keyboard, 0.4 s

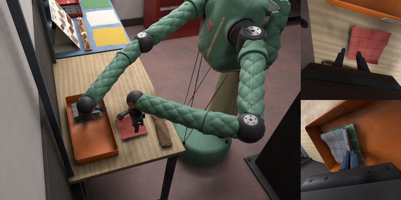R -291 1116 954, -15 86 48, 27 50 -82, 5. L -22 1079 842, 0 100 1, -31 -1 95, 34. Base. Camera 2011, 4 72 70, 100 -5 0

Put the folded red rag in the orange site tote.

R> d1 w1 z15
